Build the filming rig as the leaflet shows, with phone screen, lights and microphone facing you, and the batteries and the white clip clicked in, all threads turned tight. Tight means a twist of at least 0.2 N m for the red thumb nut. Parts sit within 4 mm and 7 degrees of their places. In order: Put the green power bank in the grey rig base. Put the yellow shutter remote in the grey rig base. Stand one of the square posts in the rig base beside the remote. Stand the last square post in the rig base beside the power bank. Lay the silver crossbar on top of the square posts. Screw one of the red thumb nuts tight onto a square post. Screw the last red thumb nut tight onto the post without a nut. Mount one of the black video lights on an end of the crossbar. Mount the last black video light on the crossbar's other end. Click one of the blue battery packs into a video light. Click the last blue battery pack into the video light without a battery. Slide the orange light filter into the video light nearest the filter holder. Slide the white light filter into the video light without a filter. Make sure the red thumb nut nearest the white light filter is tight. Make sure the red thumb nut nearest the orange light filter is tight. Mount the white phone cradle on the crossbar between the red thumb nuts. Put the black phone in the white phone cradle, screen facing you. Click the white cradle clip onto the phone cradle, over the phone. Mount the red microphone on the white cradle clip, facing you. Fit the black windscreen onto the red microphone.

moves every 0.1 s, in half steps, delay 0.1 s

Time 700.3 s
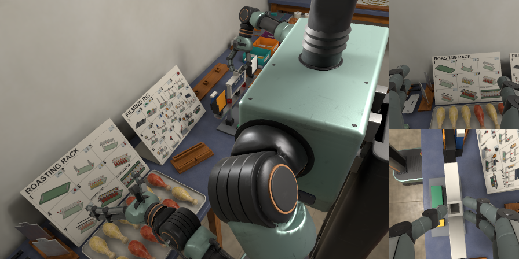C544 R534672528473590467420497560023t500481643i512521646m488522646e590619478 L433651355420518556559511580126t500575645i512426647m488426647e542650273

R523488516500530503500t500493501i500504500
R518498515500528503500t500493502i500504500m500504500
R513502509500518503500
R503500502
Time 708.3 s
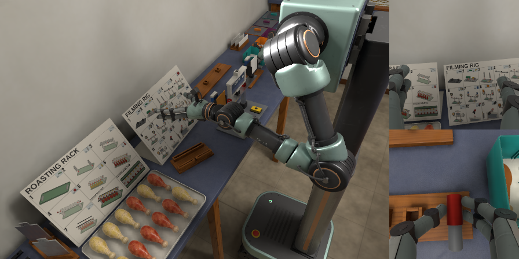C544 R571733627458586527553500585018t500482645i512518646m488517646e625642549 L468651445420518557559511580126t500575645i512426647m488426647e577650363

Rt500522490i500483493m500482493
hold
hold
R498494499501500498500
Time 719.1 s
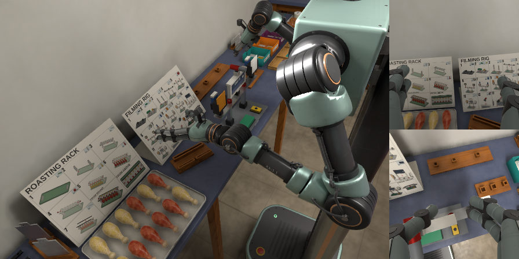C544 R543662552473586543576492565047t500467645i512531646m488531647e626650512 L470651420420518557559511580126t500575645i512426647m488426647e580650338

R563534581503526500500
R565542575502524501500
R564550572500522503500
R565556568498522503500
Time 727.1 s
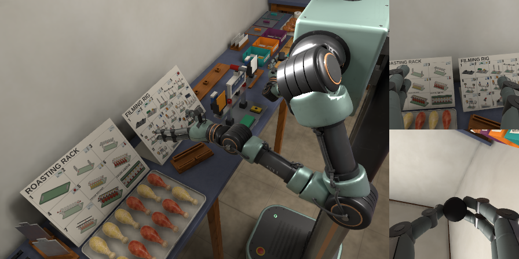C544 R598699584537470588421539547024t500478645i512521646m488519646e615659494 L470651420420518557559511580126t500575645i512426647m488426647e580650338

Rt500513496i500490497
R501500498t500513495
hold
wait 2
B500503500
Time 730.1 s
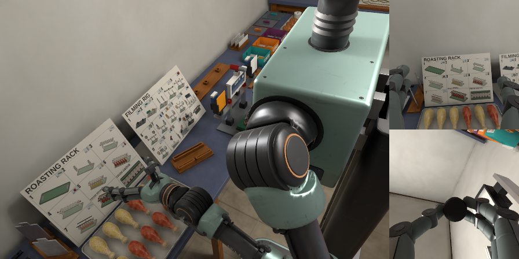C544 R568699533535470589422543546024t500479645i512521646m488519646e586659442 L440651369420518557559511580126t500575645i512426647m488426647e550650287

R497482483496484460500
R495478479504480453500
R495478479513482448500
R497478480519486445500
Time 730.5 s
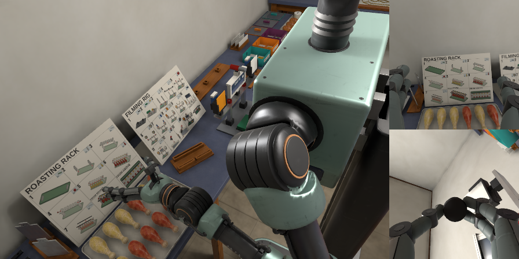C544 R566695530513460591435566538024t500479645i512521646m488519646e596659438 L441650368420518557559511580126t500575645i512426647m488426647e550650287

R494476481522492445500
R494474481522498445500
R492474480521502446500
R493474478520508443500
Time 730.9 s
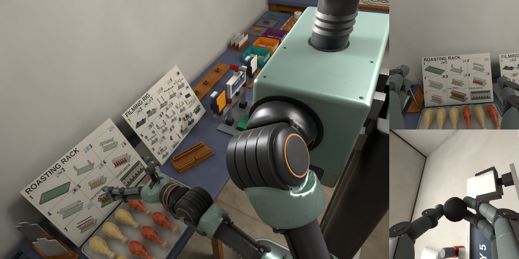C544 R564689526491446584465580548024t500479645i512521646m488519646e601658439 L440651369420518557559511580126t500575645i512426647m488426647e550650287

R492474480518510444500
R492474480515512444500
R491474481512512442500
R490474483509512443500
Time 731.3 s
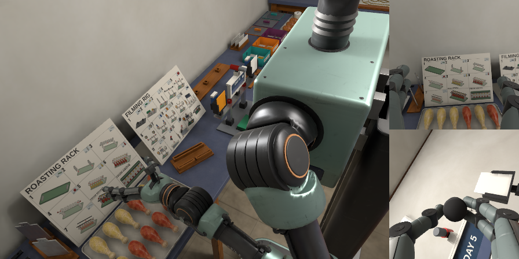C544 R562684522474445579504581558024t500479645i512521646m488519646e611656437 L440651368420518557559511580126t500575645i512426647m488426647e550650287

R488474482507508441500
R487474484507504441500
R486476485510502441500
R485476487511498439500
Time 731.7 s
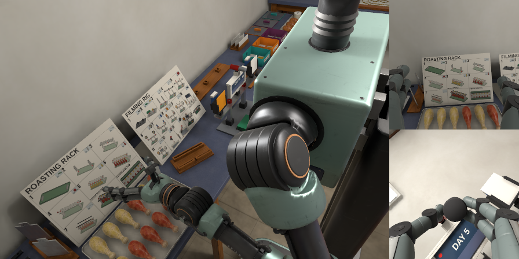C544 R559679518456455578540568562024t500479645i512521646m488519646e626648435 L441650368420518557559511580126t500575645i512426647m488426647e550650287

R485476490514492442500
R484476491518488444500
R481476492524486449500
R480478493531484453500
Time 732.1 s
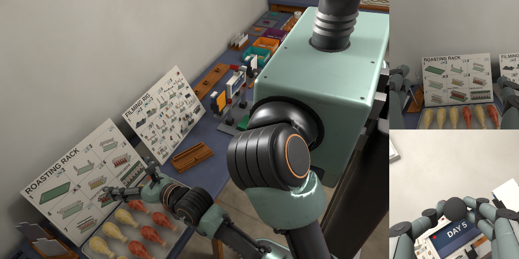C544 R555675516434469569557539572024t500479645i512521646m488520646e638637442 L441650368420518557559511580126t500575645i512426647m488426647e550650287

R481482496537484462500
R483488500537486475500
R487492501532492486500
R492496501525498493500
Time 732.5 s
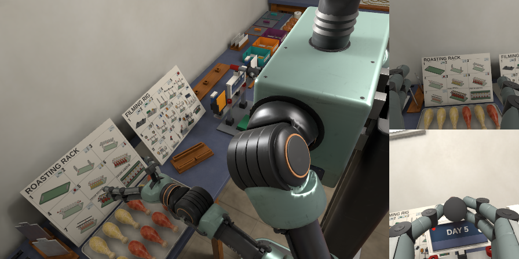C544 R551672515422468554555506583024t500479645i512521646m488519646e638633449 L441650369420518557559511580126t500575645i512426647m488426647e550650287

R497498500512500496500
hold
hold
R500498497
R494496498
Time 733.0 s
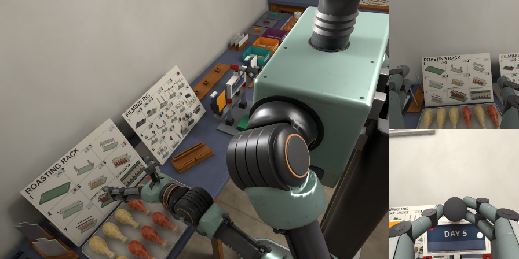C544 R551672516421466552555500584024t500479645i512521646m488520646e637634449 L441650368420518557559511580126t500575645i512426647m488426647e550650287

R491496499503500500500
R489496502
R490498503
R490500503
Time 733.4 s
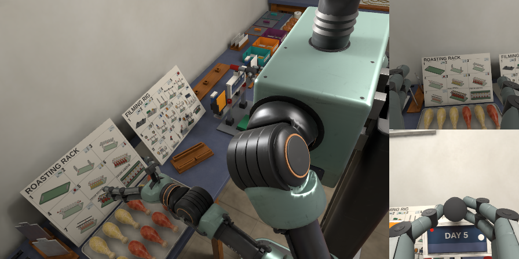C544 R549672516421466551555499584024t500479645i512521646m488520646e636635449 L441650368420518557559511580126t500575645i512426647m488426647e550650287

R489500505
R491498506
R491498506
R490498503
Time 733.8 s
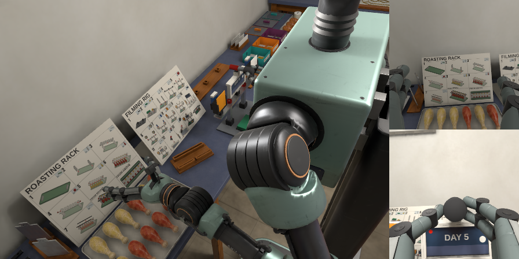C544 R547672517421466552555499584024t500479645i512521646m488520646e635636449 L441650369420518557559511580126t500575645i512426647m488426647e550650287

R490498503
R489498505
R489498505
R491498506
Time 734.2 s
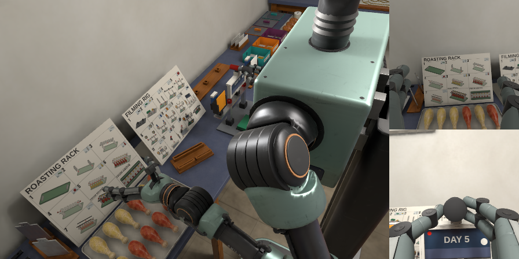C544 R545672519421466552555499584024t500479645i512521646m488520646e634638450 L441650368420518557559511580126t500575645i512426647m488426647e550650287

R492498504
R490498503
R489498505
R491498506
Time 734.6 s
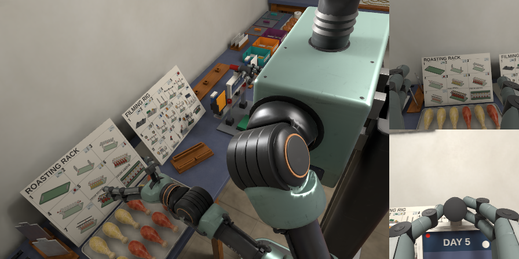C544 R543672520421466551555499584024t500479645i512521646m488520646e632639450 L441650369420518557559511580126t500575645i512426647m488426647e550650287

R492498504
R494498501
hold
hold
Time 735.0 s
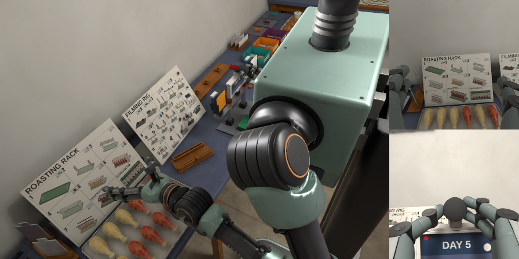C544 R541672521421466552555499584024t500479645i512521646m488520646e631639450 L441650369420518557559511580126t500575645i512426647m488426647e550650287

hold
hold
R498498499
hold
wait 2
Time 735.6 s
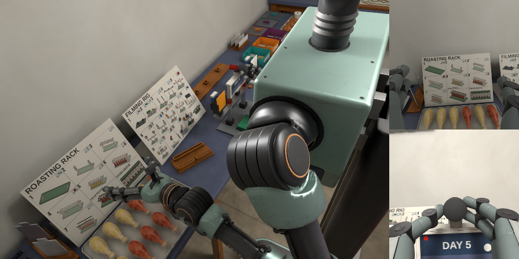C544 R541672521421466552555499584024t500479645i512521646m488520646e631639450 L441650369420518557559511580126t500575645i512426647m488426647e550650287

Rt500507498i500494498m500495499
Rt500501500i500499500m500499500
Rt500499500i500501500m500501500
Rt500498500i500503500m500503500
Rt500497500i500504500m500504500
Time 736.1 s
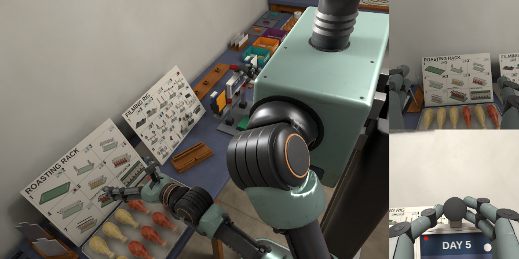C544 R541672521421466552555499584028t500476645i512523647m488521647e631639450 L441650369420518557559511580126t500575645i512426647m488426647e550650287

Rt500493500i500507500m500509500
Rt500492500i500508500m500509500
hold
Ri500503500
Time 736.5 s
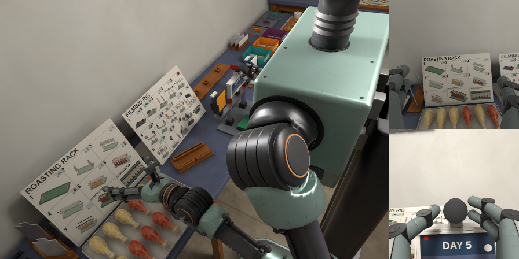C544 R541672521421466552555499584044t500469645i512530647m488530647e631639450 L441650369420518557559511580126t500575645i512426647m488426647e550650287

hold
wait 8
R505498493
R518498486
R531498478
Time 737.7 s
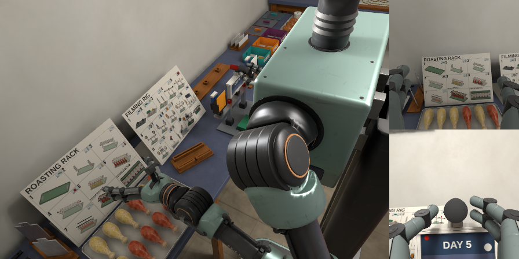C544 R543672520421466551555499584046t500468645i512531647m488531647e632638450 L440651369420518557559511580126t500575645i512426647m488426647e550650287

R538496473
R544490470
R549480466
R553470464t500492500i500508500m500507500
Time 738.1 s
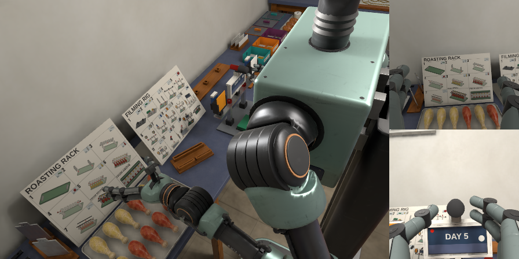C544 R552670514421466552555500584046t500468645i512531647m488531647e640631449 L441650368420518557559511580126t500575645i512426647m488426647e550650287

R557462462t500490500i500510500m500510500
R551464465
R540470472
R523480482t500498500i500502500
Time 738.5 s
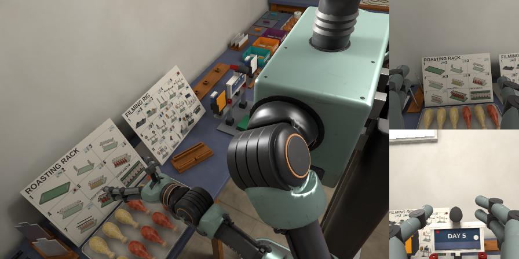C544 R563663507421467552555499584065t500458645i512540647m488541647e648617453 L441650368420518557559511580126t500575645i512426647m488426647e550650287

R509490491
hold
hold
hold
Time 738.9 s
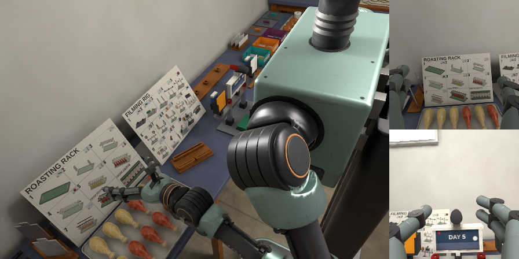C544 R564662506421466552555499584066t500458645i512541647m488541647e649616454 L441650369420518557559511580126t500575645i512426647m488426647e550650287

hold
hold
hold
hold
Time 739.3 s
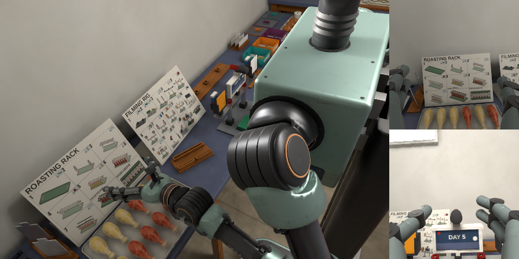C544 R564662506421466552555500584066t500458645i512541647m488541647e649616454 L441650368420518557559511580126t500575645i512426647m488426647e550650287

hold
hold
hold
hold
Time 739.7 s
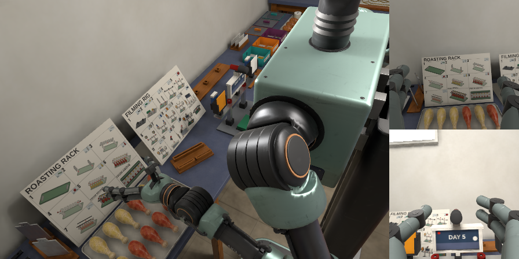C544 R564662506421466552555499584066t500458645i512541647m488541647e649616454 L441650368420518557559511580126t500575645i512426647m488426647e550650287

done
